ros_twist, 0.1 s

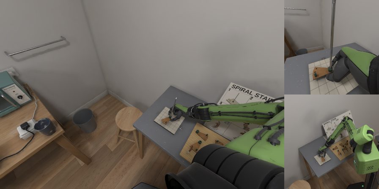R 392 -398 44, 15 47 -87, 95 -32 -1, 18, tips 14 24 125, 16 70 125, 6 44 73, -10 41 66. Base. Head -29 46. Camera 121 -39 671, 61 -33 -72, -48 -88 0

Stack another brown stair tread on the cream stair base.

twist: {linear: {x: -0.002, y: -0.033, z: 0.021}, angular: {x: 0.20, y: 0.19, z: 0.26}}
gripper: {position: 0.018}
thumb: {thumb_x: 0.000, thumb_y: 0.000, thumb_z: 0.000}
index: {index_x: 0.000, index_y: 0.000, index_z: 0.000}
middle: {middle_x: 0.000, middle_y: 0.000, middle_z: 0.000}
ring: {ring_x: 0.000, ring_y: 0.000, ring_z: 0.000}
cmd_vel: {linear: {x: 0.000, y: 0.000}, angular: {z: 0.00}}
head: {pan: 0.00, tilt: 0.00}
